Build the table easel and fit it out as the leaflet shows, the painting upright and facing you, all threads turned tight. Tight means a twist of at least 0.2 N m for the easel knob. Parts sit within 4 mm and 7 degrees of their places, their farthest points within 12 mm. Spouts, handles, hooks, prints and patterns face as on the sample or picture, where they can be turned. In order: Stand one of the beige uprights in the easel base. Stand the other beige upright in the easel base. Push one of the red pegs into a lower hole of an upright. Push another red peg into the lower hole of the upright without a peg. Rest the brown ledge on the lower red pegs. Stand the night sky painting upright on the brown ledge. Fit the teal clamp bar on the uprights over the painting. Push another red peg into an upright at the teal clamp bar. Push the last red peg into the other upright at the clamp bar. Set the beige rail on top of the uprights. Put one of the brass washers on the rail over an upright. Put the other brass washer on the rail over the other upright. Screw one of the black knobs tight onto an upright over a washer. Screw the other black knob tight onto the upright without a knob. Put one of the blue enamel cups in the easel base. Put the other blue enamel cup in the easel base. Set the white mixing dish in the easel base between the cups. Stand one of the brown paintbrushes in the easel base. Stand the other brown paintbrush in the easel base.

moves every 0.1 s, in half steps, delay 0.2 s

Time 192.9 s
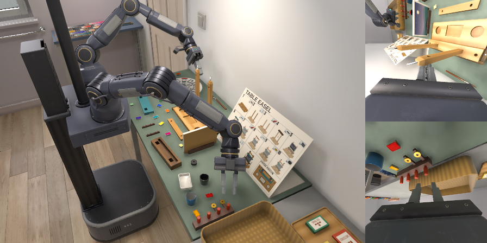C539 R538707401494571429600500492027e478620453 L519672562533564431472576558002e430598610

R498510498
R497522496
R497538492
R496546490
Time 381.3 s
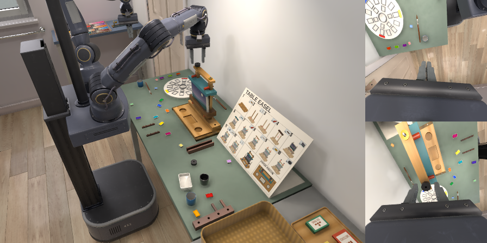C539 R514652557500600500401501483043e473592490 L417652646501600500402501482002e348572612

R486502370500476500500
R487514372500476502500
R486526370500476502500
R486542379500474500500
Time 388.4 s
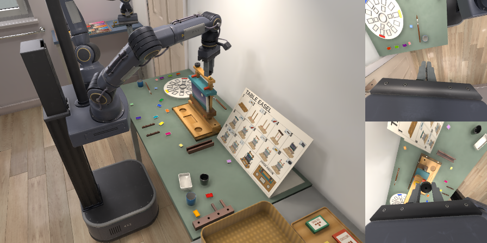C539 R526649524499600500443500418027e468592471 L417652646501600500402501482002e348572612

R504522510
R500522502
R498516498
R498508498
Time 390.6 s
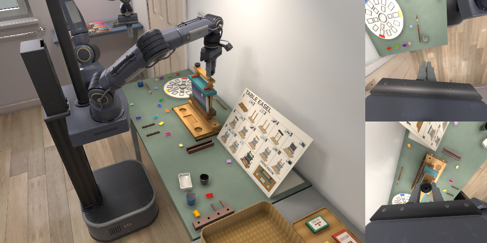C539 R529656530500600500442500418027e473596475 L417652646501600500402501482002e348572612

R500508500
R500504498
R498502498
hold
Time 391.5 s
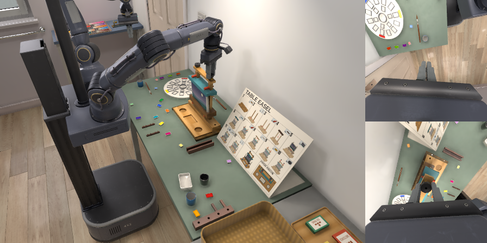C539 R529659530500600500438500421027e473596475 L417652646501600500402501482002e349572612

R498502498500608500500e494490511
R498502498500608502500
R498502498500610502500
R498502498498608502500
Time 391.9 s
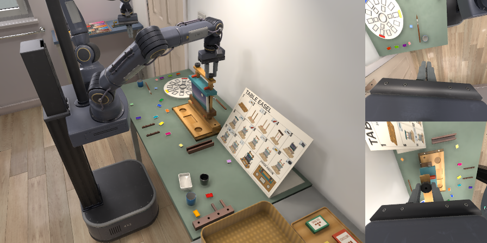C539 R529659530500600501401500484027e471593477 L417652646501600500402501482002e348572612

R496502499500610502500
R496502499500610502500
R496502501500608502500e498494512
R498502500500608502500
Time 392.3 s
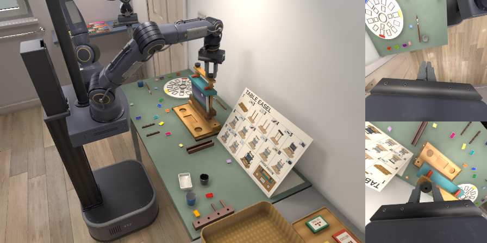C539 R529659530500600501414500551027e469591480 L417652646501600500402501482002e348572612

R498502498501608504500
R496502499501610504500
R496502499500608502500
R496502501500606502500
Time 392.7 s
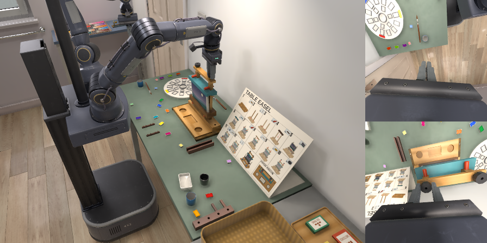C539 R529659530500600500475500597027e468588482 L417652646501600500402501482002e348572612

R496502501502608502500
R496502501502610502500e498494511
R496502501502610502500
R498502500502610502500
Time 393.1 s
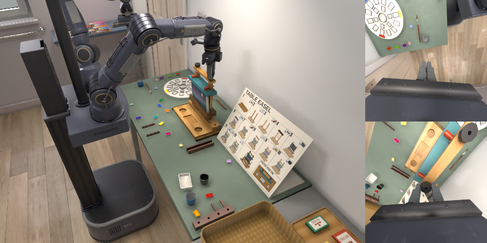C539 R529659530500600500551500586027e465586486 L417652646501600500402501482002e348572612

R498502500502608502500
R498502500502610502500
R498502500502610502500
R498502500502606502510
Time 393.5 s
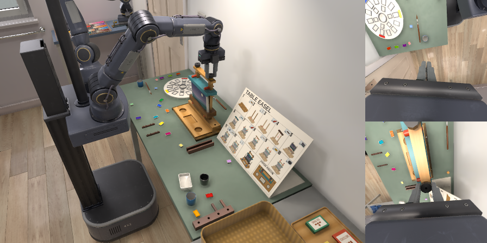C539 R529659530500600500597500524027e464584489 L417652646501600500402501482002e349572612

R496502501500598500500e498498511
R496502501500584500500
R498502498502550500500
R498498498502518500500
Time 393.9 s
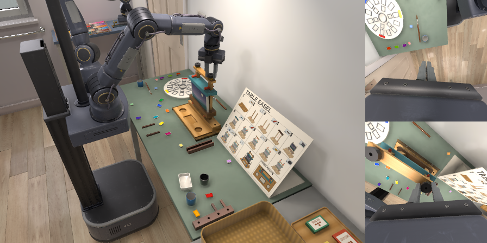C539 R529659530500600499583500444037e463583493 L417652646501600500402501482002e348572612

R498498498
hold
hold
hold
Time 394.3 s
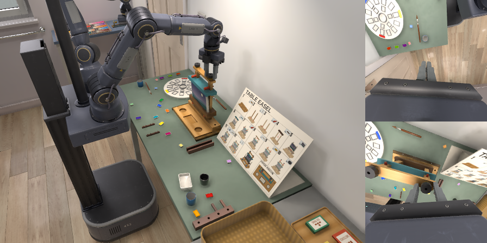C539 R529659530500600500574500433037e462583493 L417652646501600500402501482002e348572612

R498498500500478500500
R498498500500452500500
R498498498500422500500
R498500498502398500500
R500500498502388500500
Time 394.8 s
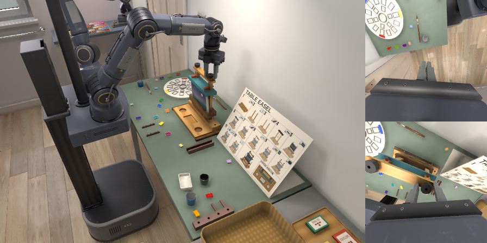C539 R529659530499600500584501445037e463583492 L417652646501600500402501482002e348572612

R500498498500384500500
R498498498500384498500
R498498498502384498500e511510478
R498498498502386500500
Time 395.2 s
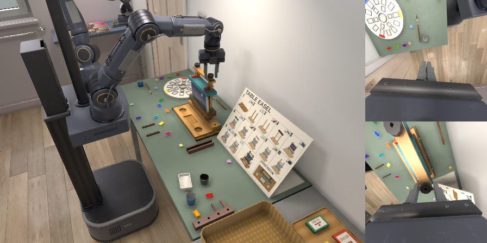C539 R529659530499600500595501531037e465585488 L417652646501600500402501482002e348572612

R498500498500386500500
R498500500500386500500
R498498500500384500500
R498498498500384500500
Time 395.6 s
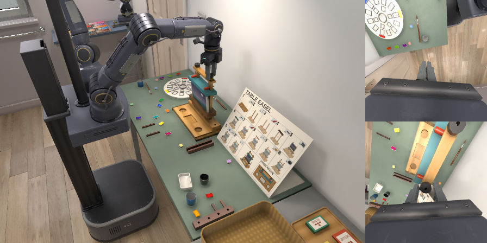C539 R529659530500600501550500587037e466586485 L417652646501600500402501482002e348572612

R498500498502384500500e513516482
R498500498502386500500
R500498498500388498500
R498498500500384498500
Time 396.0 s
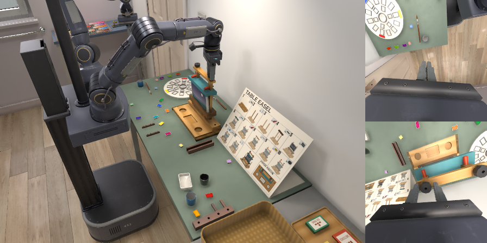C539 R529659530499600501459499591037e469590481 L417652646501600500402501482002e348572612

R496500501500386500500
R498500498500386500500e513518484
R498498498502384500500
R498498498502384500500
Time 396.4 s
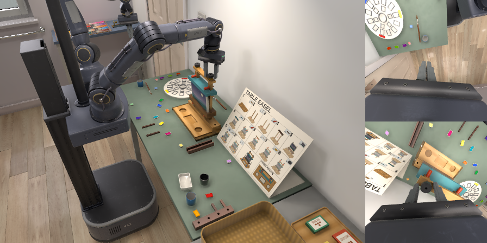C539 R529659530499600500408499540037e470591479 L417652646501600500402501482002e348572612

R498498500500384500500
R498498500500386498500e514520488
R498498498502386498500
R498500498502386500500
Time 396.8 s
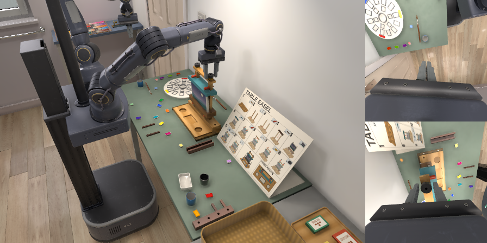C539 R529659530499600500410499457037e472595476 L417652646501600500402501482002e348572612

R498500500500386500500
R500498498500386498500
R498498498502388500487e512522488
R498500498500398500500
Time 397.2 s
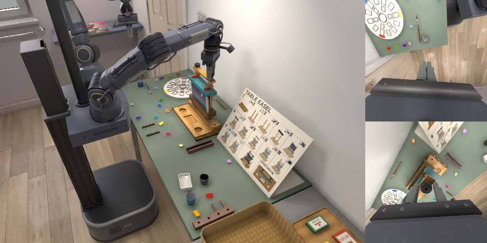C539 R529659530499600500472500404037e475598474 L417652646501600500402501482002e348572612

R498500498500420500500
R498498500500472500500
R498498500500530500500
R498498500500574500500
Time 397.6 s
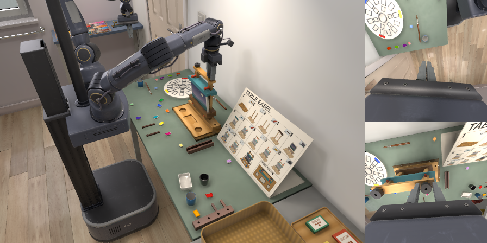C539 R529659530499600500543501410029e477602472 L417652646501600500402501482002e348572612

R498498500500602500500e493486507
R498498498500614500500
R498498498500614500500
R498498500498616500500
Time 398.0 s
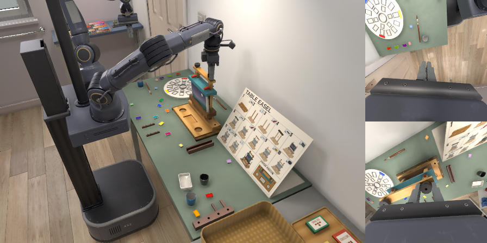C539 R529659530499600500489500401028e475599473 L417652646501600500402501482002e348572612

R498498500498616500500e492488513
R498498498500614500500
R496498499500616502500
R496498499498616502500
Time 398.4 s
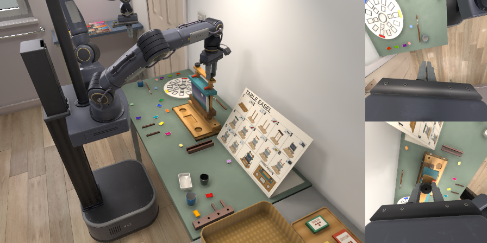C539 R529659530500600501418500442028e473595476 L417652646501600500402501482002e348572612

R496498499498616502500
R498498498500614502500
R498498498500614502500e496492513
R498498500500616502500
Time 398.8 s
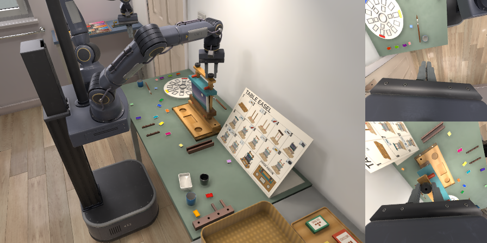C539 R529659530500600500401500513028e470592478 L417652646501600500402501482002e348572612

R496498499500614502500
R496498499500616502500
R498498498500614502500
R498498500500616502500e498494512
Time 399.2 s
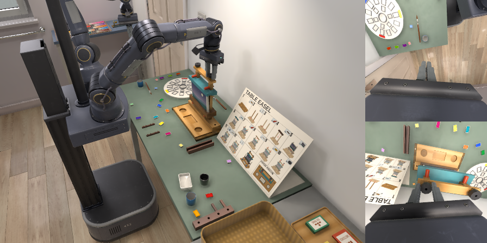C539 R529659530500600500444500583028e468589481 L417652646501600500402501482002e348572612

R498498498500616502500
R498498498502614502500
R498498498500614500500
R498498498500616500500
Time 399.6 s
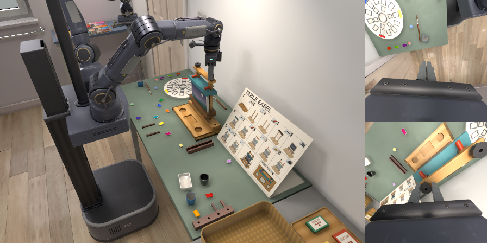C539 R529660530500600500534500594028e466586485 L417652646501600500402501482002e348572612

R498498498500616500500
R498500498500614500500
R498500498500614500500e496496513
R498500498500616502500
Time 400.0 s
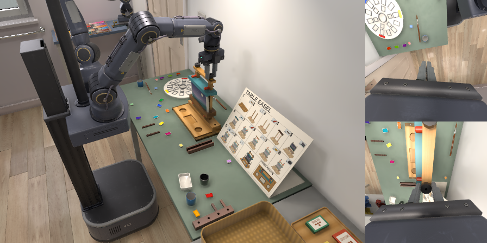C539 R529660530500600500589500545028e465585488 L417652646501600500402501482002e348572612

R498500498500614502510
R498498498498602502509
R498498498500584502500
R498498498500550502500
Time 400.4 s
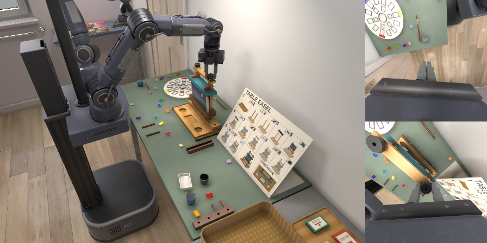C539 R529660530500600501590500456028e463583492 L417652646501600500402501482002e348572612

R498498500500518500500
hold
R498500498
hold
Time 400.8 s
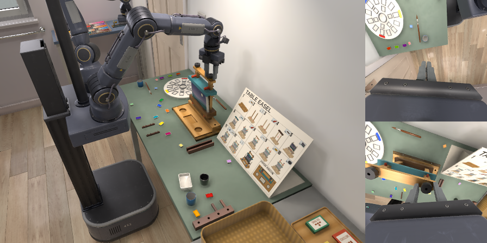C539 R529660530500600501572501431037e462582493 L417652646501600500402501482002e348572612

hold
hold
R498498498500478500500
R498498498500452500500
R500498498500422500500
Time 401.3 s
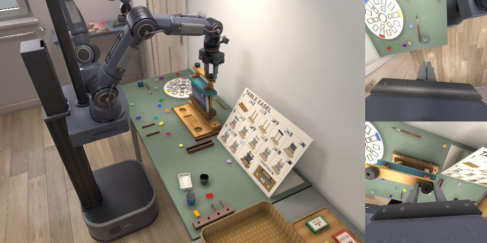C539 R529660530500600500576501435037e462583493 L417652646501600500402501482002e348572612

R498498500500396500500
R498500500502386500500e512510478
R498498498502386500500
R499498496500384500500
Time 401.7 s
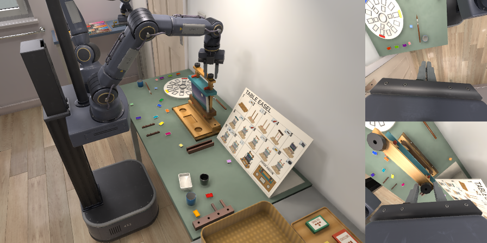C539 R529660531499600500600501498037e464584490 L417652646501600500402501482002e348572612

R498498500500386500500
R498500500502386500500
R498500498502386500500
R498500498500386498500e511514480
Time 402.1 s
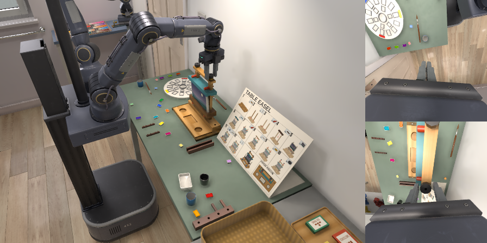C539 R529660530499600500575500566037e465585487 L417652646501600500402501482002e349572612

R498498498500386498500
R498498498500386500500
R498498500500384500500
R498500500502386500500
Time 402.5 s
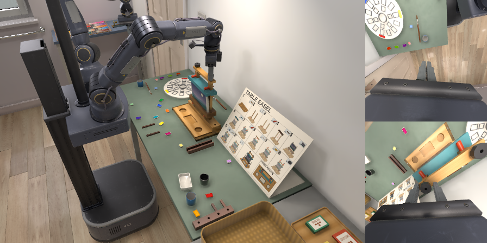C539 R529660530500600500500500600037e467588483 L417652646501600500402501482002e348572612

R498498498502382500500
R498498498500384500500e513518484
R498498500500386500500
R498500498500384500500
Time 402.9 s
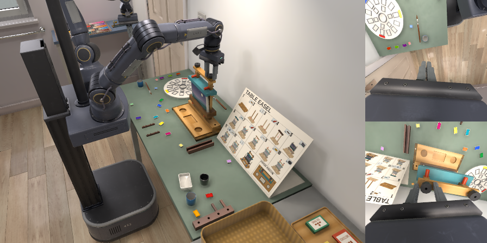C539 R529659530499600501426499567037e469590481 L417652646501600500402501482002e348572612

R498498498502386498500
R498498498502386498500
R498500498500386500500e514520486
R498500500500384500500
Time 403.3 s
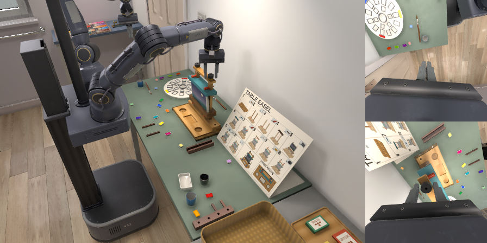C539 R529659530500600501401500489037e471593477 L417652646501600500402501482002e348572612

R500500500500384500500
R498498498502386498500
R498498500502384498500
R498498498500386500500e514524488
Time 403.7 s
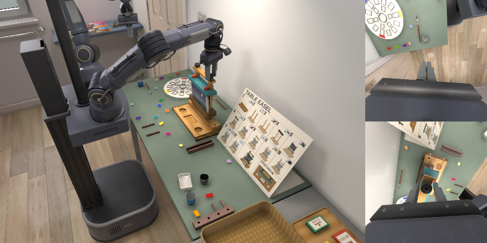C539 R529660530499600500443500418037e474597475 L417652646501600500402501482002e348572612

R498498500500386500488
R498500498502396500500
R498498498502420500500
R498498500500472500500
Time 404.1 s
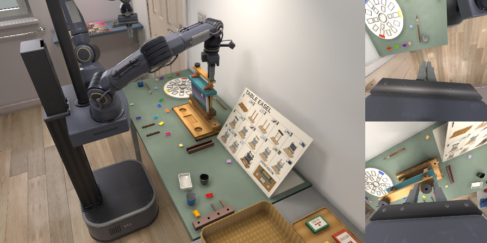C539 R529660530499600500521501402037e476601472 L417652646501600500402501482002e348572612

R498498500500528500500
R498498500500574500500e495492505
R498498498500602500496
R498498498498612500500
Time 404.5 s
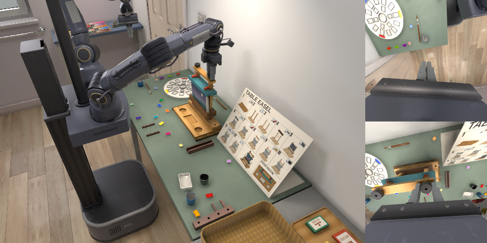C539 R529660530499600501519501402028e476601472 L417652646501600500402501482002e348572612

R498498500498616500500
R498500498498614500500
R498500498498618500500e492486512
R496500499498616502500
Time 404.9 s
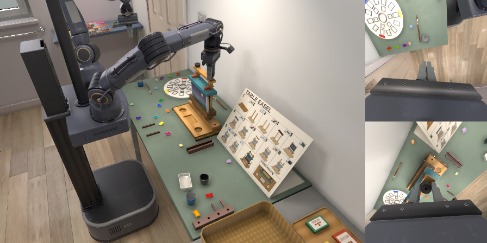C539 R529660530500600501441501420028e473597475 L417652646501600500402501482002e348572612

R496500499498616502500
R496500499498616502500
R498500498498614502500
R498500498500616502500e496492513
